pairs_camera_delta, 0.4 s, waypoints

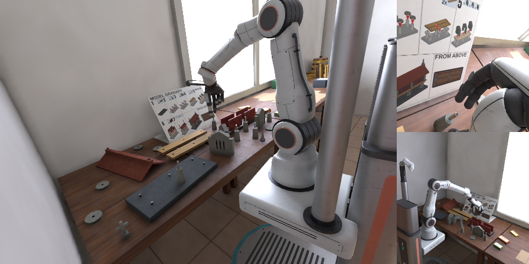R 83 -121 1149, 13 91 40, 18 -42 89, 50, tips 21 31 177, 34 102 178, 9 102 178, -14 57 93, -30 55 84. Base. Camera 1255, -13 -92 -38

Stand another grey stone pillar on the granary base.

position x=+5 y=+3 z=+17 rotation rx=+1.0 ry=+0.4 rz=+0.1 thumb thumb_x=+0 thumb_y=+0 thumb_z=+0 index index_x=+0 index_y=+0 index_z=+0 ring ring_x=+0 ring_y=+0 ring_z=+0 little little_x=+0 little_y=+0 little_z=+0 | base forward=+0 left=+0 turn_left=+0.0
